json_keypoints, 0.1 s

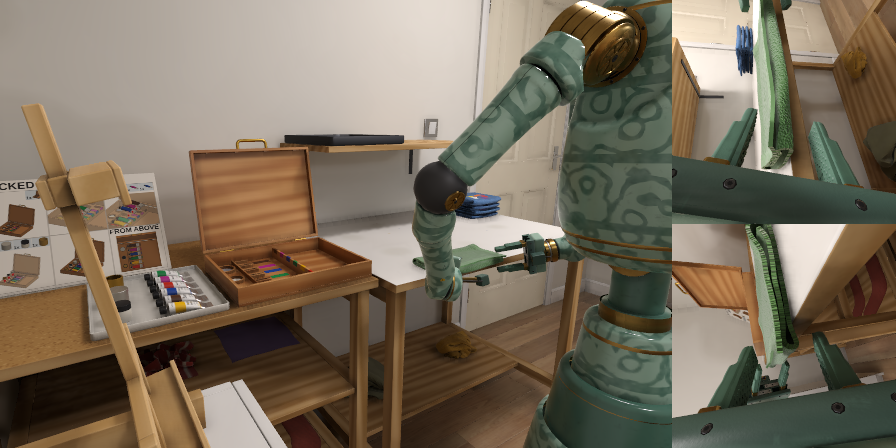R 394 -92 11, 61 76 -23, -2 -27 -96, 57. L 391 122 9, 60 -77 -22, -2 26 -96, 54. Base. Camera -347 945 397, 83 -51 -23, -53 -85 0
{"right": {"points": [320.7, -183.3, 37.7, 394.3, -81.5, 47.8, 392.8, -102.4, -26.6]}, "left": {"points": [319.9, 214.5, 35.8, 390.5, 131.6, -26.6, 392.2, 112.3, 44.8]}, "base": [0.0, 0.0, 0.000]}

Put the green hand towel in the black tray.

{"right": {"points": [319.5, -185.7, 26.6, 393.7, -86.3, 46.4, 397.4, -102.4, -26.1]}, "left": {"points": [318.1, 215.6, 26.8, 395.2, 131.6, -24.8, 392.1, 116.2, 44.4]}}
